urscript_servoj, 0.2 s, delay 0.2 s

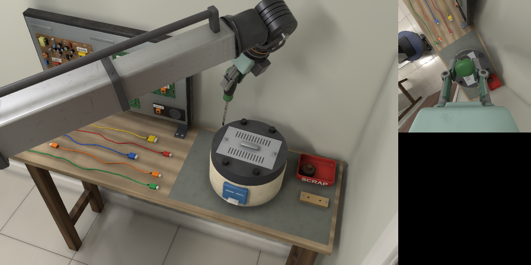R joints 43 97 208 208 23 -104 -102, 723 -505 353, 16 38 -91, 90 -44 -3, 32. Torso joints 707. Base. Camera -15 -709 986, 63 25 -73, 37 -93 0
servoj([0.7473, 1.6898, 0.208, 0.208, 0.4048, -1.8218, -1.7826])
rq_move(169)
set_torso([0.707])
set_base([0.000, 0.000, 0.0000])

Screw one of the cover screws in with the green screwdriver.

servoj([0.6998, 1.6821, 0.222, 0.222, 0.2014, -1.9666, -2.5323])
rq_move(255)
